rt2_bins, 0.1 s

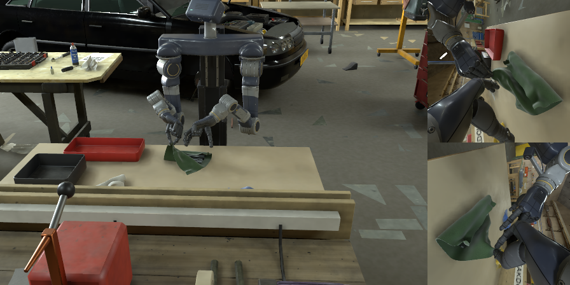R 428 -157 923, 70 -10 -71, 14 99 0, 0, tips 14 41 122, 16 55 123, 7 45 62, -10 43 56, -22 42 51. L 449 -33 924, 70 -10 -71, 14 99 -1, 96, tips 14 12 123, 25 -105 124, 6 -106 125, -10 -40 66, -21 -39 59. Base. Camera 2168 138 1744, -90 -5 -43, -5 100 -1

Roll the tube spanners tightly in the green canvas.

0 131 128 127 129 131 128 255 128 128 128 128 128 128 128 128 128 128 128 128 128 128 128 131 128 128 129 132 128 64 128 126 128 128 131 128 128 131 128 128 128 128 128 128 128 128 128 128
